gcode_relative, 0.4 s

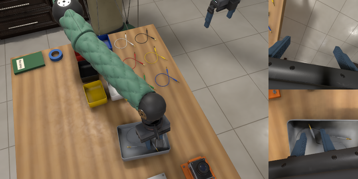R 1135 -344 828, 23 -3 -97, -8 -100 1, 36. L 860 125 1007, 0 0 -100, 0 100 0, 110. Camera 1346 -541 1634, -47 26 -84, 48 88 0

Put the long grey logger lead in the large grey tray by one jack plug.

T1 G91 G1 X-17.2 Y1.7 Z63.0 A0.2 B-0.5 C0.0 S35.6
T2 G91 G1 X0.0 Y0.2 Z0.0
